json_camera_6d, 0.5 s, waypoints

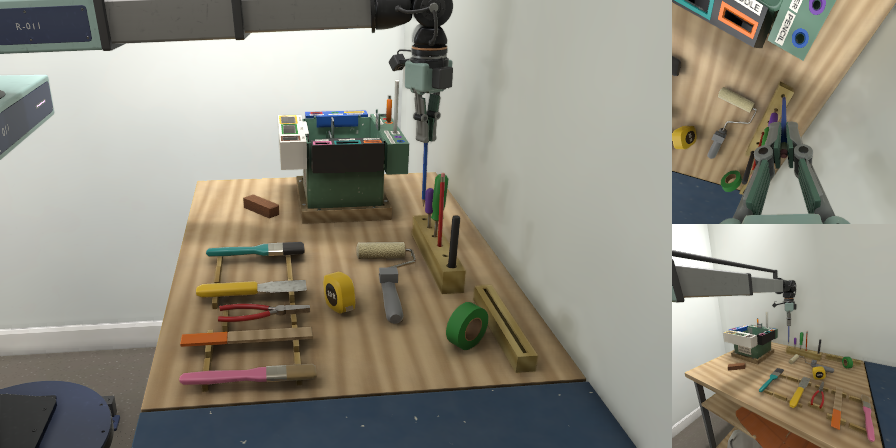R 169 -169 1234, 2 92 39, 82 -24 53, 5. Base. Camera 560, 0 -91 -41
{"arm": {"position": [0.169, -0.169, 1.234], "rotation": [-0.576, -0.309, 0.756, 0.817, -0.236, 0.526], "gripper": 0.005}, "base": [0.000, 0.000, 0.000]}

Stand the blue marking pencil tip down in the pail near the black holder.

{"arm": {"position": [0.134, -0.315, 1.256], "rotation": [-0.578, -0.325, 0.749, 0.816, -0.236, 0.527], "gripper": 0.000}, "base": [0.000, 0.000, 0.000]}
